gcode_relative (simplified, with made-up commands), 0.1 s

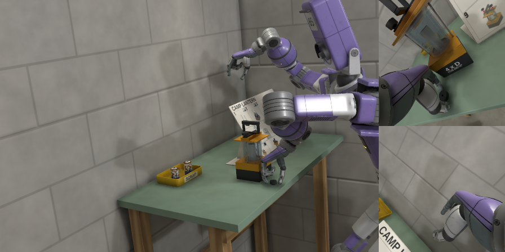R 465 -394 381, 32 -11 -94, 89 -30 34, 28, tips 16 17 124, 15 77 126, 6 44 74, -10 40 66. L 382 -9 16, 6 17 -98, -95 31 0, 21, tips 15 -22 124, 15 -72 125, 6 -44 74, -10 -40 66. Base. Camera 588 1597 643, 5 -97 -23, -99 -3 -11

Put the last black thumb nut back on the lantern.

T1 G91 G1 X0.0 Y0.0 Z0.0 A0.0 B0.0 C0.0 S28.0
T2 G91 G1 X0.0 Y0.0 Z0.0 A0.0 B0.0 C0.0 S18.2
T2 M100 (thumb) -0.1 -3.2 0.0
T2 M100 (index) 0.1 2.1 0.0
